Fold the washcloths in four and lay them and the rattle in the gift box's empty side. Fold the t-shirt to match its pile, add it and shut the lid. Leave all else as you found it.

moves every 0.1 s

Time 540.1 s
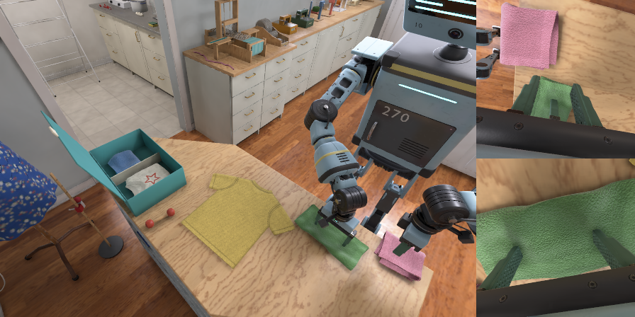C544 R585699358500600500433500574105e575619430 L620667332500600500430500429046e698610322

R500502501500506500500
R500501501500510500500
R499501502500512500500
R499502502500513500500e499498500
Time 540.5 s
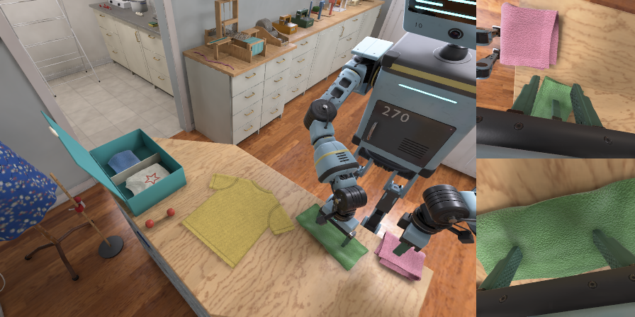C544 R585699359500600500443500582105e574620431 L620667332500600500430500429046e698610322

R499502502500514500500
R500501501500514500500
R501502502501513500500
R501501502501513500500
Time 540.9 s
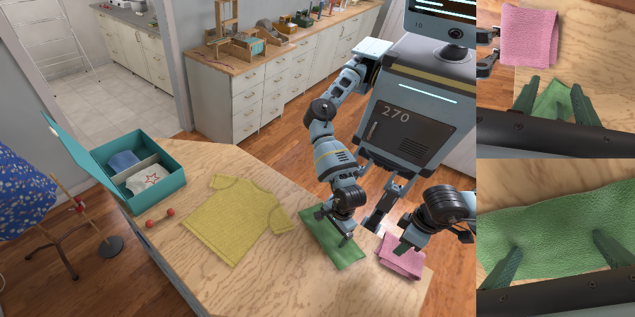C544 R585699359500600500460500592105e574619431 L620667332500600500430500429046e698610322

R501501502500514500500
R500502502500514500500
R501502502500513500500
R501501502500513500500
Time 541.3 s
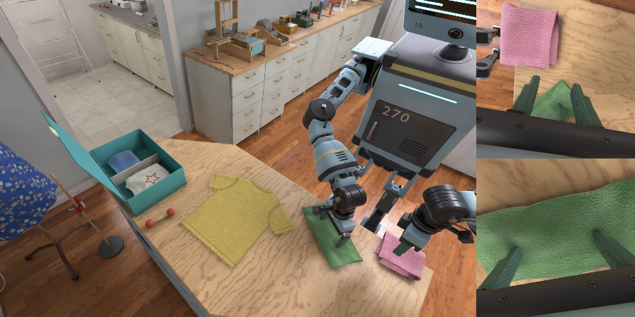C544 R585699360500600500479500598105e573619432 L620667332500600500430500429046e698610322

R501501503500514500500
R501502503500514500500e499498500
R501502502501514500500
R501501502501514500500
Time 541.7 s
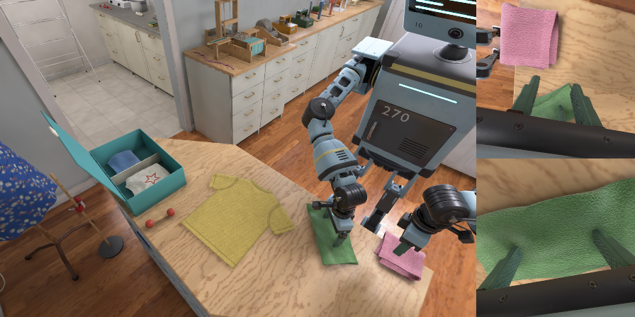C544 R586699361500600500499500600105e573618432 L620667332500600500430500429046e698610322

R502502503500513500500
R502501503500513500500
R502501503500514500500
R502502503500514500500
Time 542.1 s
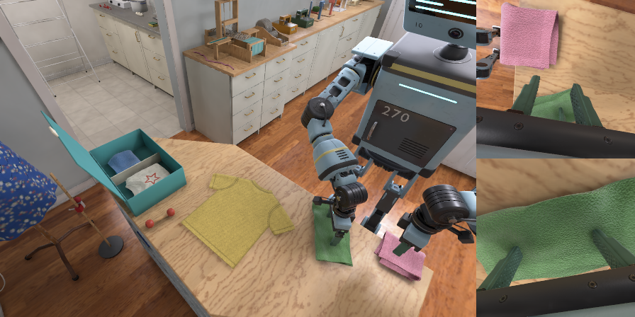C544 R587699362500600500519500598105e572619433 L620667332500600500430500429046e698610322

R502502502500514500500
R502501502500514499500
R503501503501513499500
R503502503501513500500e499498500
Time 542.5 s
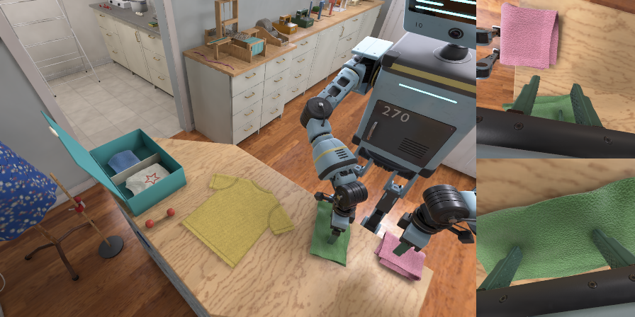C544 R588699363500600500538500592105e571619434 L620667332500600500430500429046e698610322

R503502503500514500500
R503501503500514500500
R502501503500513500500
R502502503500513500500
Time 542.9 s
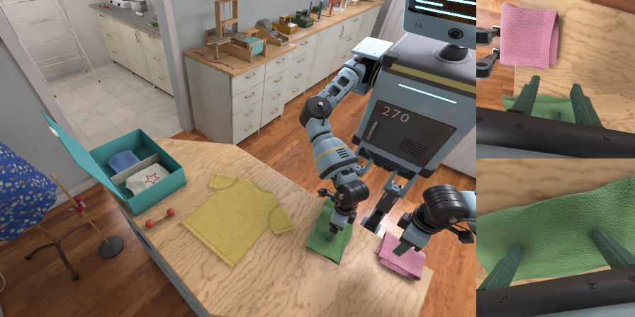C544 R589699364500600500556500583105e570619434 L620667332500600500430500429046e698610322

R503501503501513500500
R503501503501511500500
R502502502500508500500
hold
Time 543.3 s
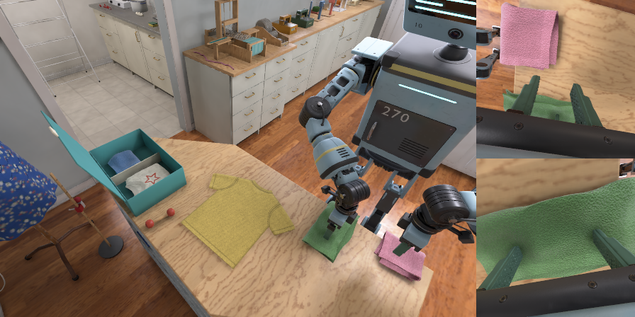C544 R590699365499600500568501573105e570619435 L620667332500600500430500429046e698610322

R501501501500502499500
hold
hold
hold
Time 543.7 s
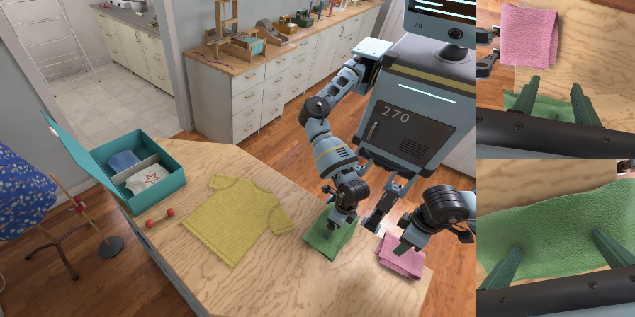C544 R590699365500600500569500572105e570619435 L620667332500600500430500429046e698610322

R500493501
R501484502500500501500e496487501
R505478505498500502500
R509477509495500504500
